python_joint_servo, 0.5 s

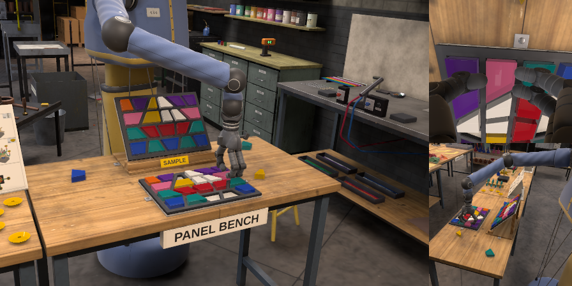R joints 77 30 -99 76 -72 -8 149, 863 -204 30, 1 -1 -100, 97 -24 2, 39, tips 0 -31 159, 15 30 160, -15 30 161. Torso joints 895. Base. Camera 1917 -1291 693, -68 65 -34, 68 74 6
arm.servo_j([1.349, 0.520, -1.726, 1.321, -1.260, -0.144, 2.607])
arm.gripper.move(0.039)
arm.move_thumb(0.000, -0.031, 0.159)
arm.move_index(0.015, 0.030, 0.160)
arm.move_middle(-0.015, 0.030, 0.161)
torso.move(0.895)
base.move(0.000, 0.000, 0.000)

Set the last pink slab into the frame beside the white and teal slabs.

arm.servo_j([1.353, 0.524, -1.723, 1.332, -1.264, -0.149, 2.614])
arm.gripper.move(0.048)
arm.move_thumb(0.000, -0.036, 0.160)
arm.move_index(0.015, 0.033, 0.160)
arm.move_middle(-0.015, 0.034, 0.161)
